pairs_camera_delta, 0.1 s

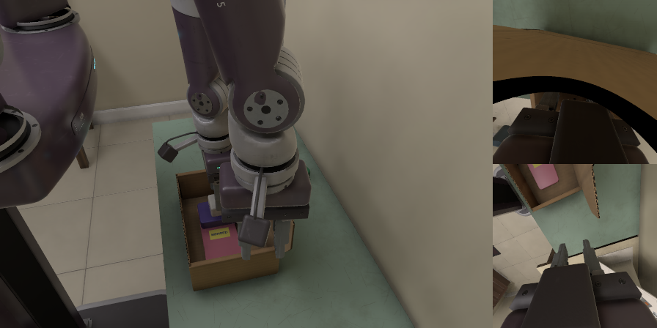R 21 103 476, 1 76 65, 100 -4 3, 32. L -52 58 739, 1 77 64, 23 62 -75, 51. Base. Camera 596, -1 -76 -64

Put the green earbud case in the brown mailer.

R: position x=+0 y=+0 z=+0 | L: position x=-3 y=-41 z=-24 rotation rx=+0.0 ry=-0.4 rz=-0.3 grip=+40 | base forward=+0 left=+0 turn_left=+0.0
